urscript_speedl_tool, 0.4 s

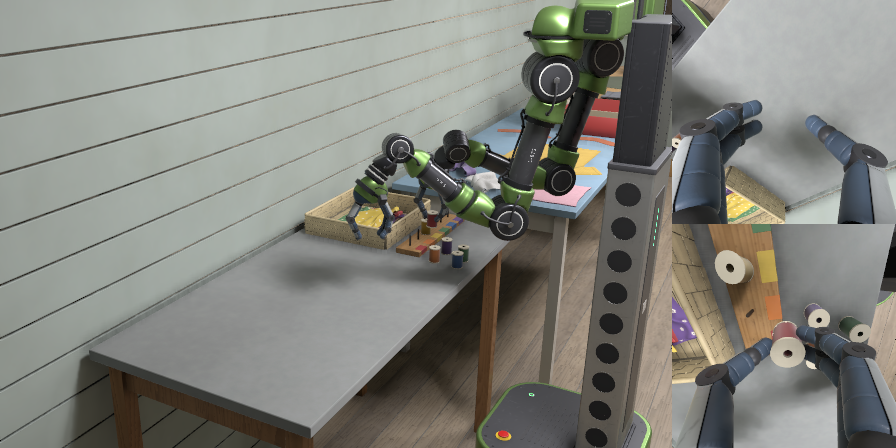R 287 782 2194, 1 100 0, 85 0 -53, 24, tips 0 -19 146, 12 21 147, -12 22 147. L 85 715 1866, 0 100 0, -96 -1 -28, 45, tips 0 32 145, 12 -31 147, -12 -30 147. Base. Camera 897, 0 35 94, 100 1 0

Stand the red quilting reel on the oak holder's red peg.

speedl(in_tool([-0.069, -0.084, -0.001, 0.00, 0.00, 0.00]), a=5) # right
rq_move(238) # right
set_thumb([0.000, 0.007, -0.004]) # right
set_index([0.000, -0.004, -0.003]) # right
set_middle([0.000, -0.004, -0.003]) # right
speedl(in_tool([0.000, 0.000, 0.000, 0.00, 0.00, 0.00]), a=5) # left
rq_move(163) # left
set_thumb([0.000, 0.000, 0.000]) # left
set_index([0.000, 0.000, 0.000]) # left
set_middle([0.000, 0.000, 0.000]) # left
set_base([0.000, 0.000, 0.000])
